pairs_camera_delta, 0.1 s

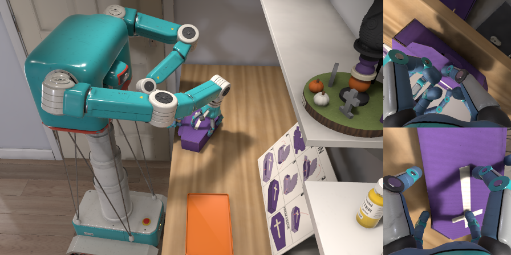R 59 -15 1439, -21 66 73, -26 -75 61, 96, tips 0 -55 123, 54 0 123, 0 55 123, -54 0 123. L -51 -14 1445, 62 70 36, -73 35 58, 3, tips 0 -3 122, 19 0 91, 0 -20 91, -19 0 91. Base. Camera 998, 1 -75 -66

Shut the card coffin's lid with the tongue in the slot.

R: position x=+0 y=+0 z=+0 grip=+1 thumb thumb_x=+0 thumb_y=+1 thumb_z=+0 index index_x=+0 index_y=+0 index_z=+1 middle middle_x=+0 middle_y=+0 middle_z=+0 ring ring_x=+0 ring_y=+0 ring_z=+0 | L: position x=+4 y=+6 z=+5 rotation rx=+0.0 ry=-0.1 rz=+0.0 grip=+3 thumb thumb_x=+0 thumb_y=+4 thumb_z=+2 index index_x=+0 index_y=+0 index_z=+0 middle middle_x=+0 middle_y=+0 middle_z=+0 ring ring_x=+0 ring_y=+0 ring_z=+0 | base forward=+0 left=+0 turn_left=+0.0
